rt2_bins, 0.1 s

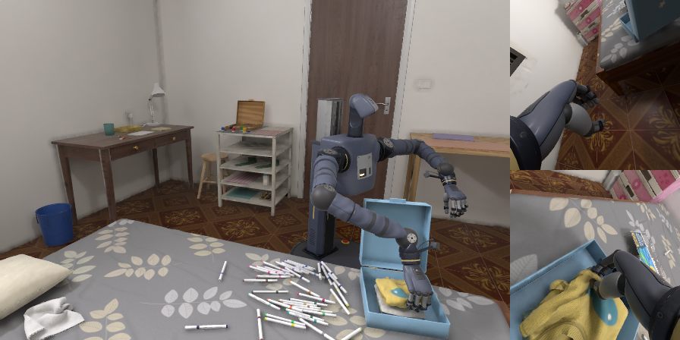R 574 -344 62, -12 7 -99, 86 -49 -14, 0, tips 16 47 121, 23 61 126, 4 61 125, -13 55 122, -27 57 109. L 430 271 177, 6 -6 -100, -77 64 -9, 34, tips 15 -23 124, 21 -71 125, 4 -72 125, -13 -72 122, -28 -74 109. Base. Camera 932 -1333 791, -75 60 -28, 62 78 0

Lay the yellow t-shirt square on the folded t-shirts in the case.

0 129 127 128 128 128 128 255 128 128 128 128 128 128 128 128 128 128 128 128 128 128 128 128 128 128 128 128 128 167 128 128 128 128 128 128 128 128 128 128 128 128 128 128 128 128 128 128
